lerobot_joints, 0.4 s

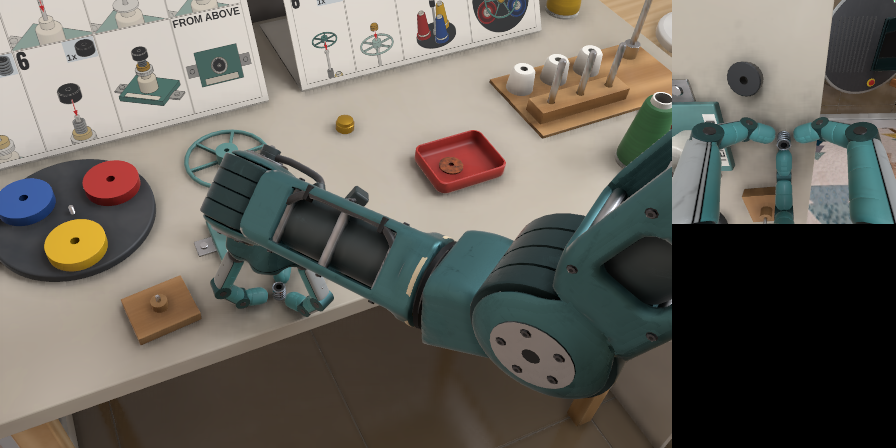R joints -32 13 71 -38 -67 -108, 454 157 1, 1 0 -100, -86 50 0, 24, tips 0 -20 137, 18 10 137, -18 10 136. Torso joints 836. Camera -4 287 648, 61 -27 -74, -38 -92 1
{"j1.pos": -31.7, "j2.pos": 12.9, "j3.pos": 70.8, "j4.pos": -38.1, "j5.pos": -67.1, "j6.pos": -108.0, "grip.pos": 16, "thumb_x.pos": 0.0, "thumb_y.pos": -19.9, "thumb_z.pos": 136.6, "index_x.pos": 18.1, "index_y.pos": 10.4, "index_z.pos": 136.5, "middle_x.pos": -17.9, "middle_y.pos": 10.3, "middle_z.pos": 136.1, "t1.pos": 835.7}

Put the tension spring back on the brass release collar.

{"j1.pos": -31.7, "j2.pos": 12.9, "j3.pos": 70.8, "j4.pos": -38.1, "j5.pos": -67.1, "j6.pos": -108.0, "grip.pos": 8, "thumb_x.pos": 0.0, "thumb_y.pos": -13.8, "thumb_z.pos": 136.7, "index_x.pos": 11.8, "index_y.pos": 6.1, "index_z.pos": 136.6, "middle_x.pos": -11.8, "middle_y.pos": 7.1, "middle_z.pos": 136.2, "t1.pos": 835.7}
